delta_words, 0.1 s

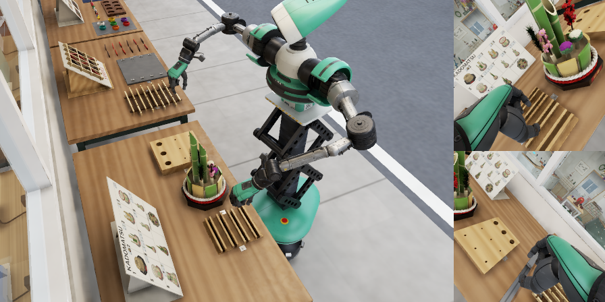R -233 971 1509, 1 100 -1, -75 0 -66, 24, tips 15 19 124, 15 74 126, 6 43 74, -10 40 66, -21 39 59. L 55 1113 915, -2 100 1, 100 2 7, 25, tips 15 -20 124, 15 -75 126, 7 -43 74, -10 -40 66, -21 -39 59. Base. Camera 1241, 0 67 74, 100 0 0

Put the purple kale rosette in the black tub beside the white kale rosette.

R left 7 up 2 away 12 ccw 3 open 1t500500500i500500500m500500500r500500500l500500500 L right 0 open 1t500499500i500500500m500500499r500500500l500499499 B500500500
